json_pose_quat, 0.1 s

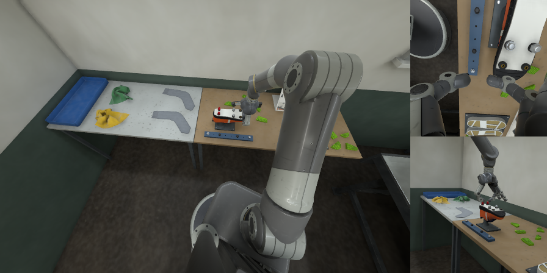R 598 211 213, 0 0 -100, 92 39 0, 28, tips 0 -27 158, 30 125 157, 0 24 160, -30 125 157. Camera -1 187 934, 44 23 -87, 45 -89 0
{"arm": {"position": [0.598, 0.211, 0.213], "rotation": [0.001, 0.551, 0.835, 0.001], "gripper": 0.028, "thumb": [0.000, -0.027, 0.158], "index": [0.030, 0.125, 0.157], "middle": [0.000, 0.024, 0.160], "ring": [-0.030, 0.125, 0.157]}}

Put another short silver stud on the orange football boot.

{"arm": {"position": [0.589, 0.194, 0.213], "rotation": [0.001, 0.368, 0.930, 0.001], "thumb": [0.000, -0.026, 0.158]}}
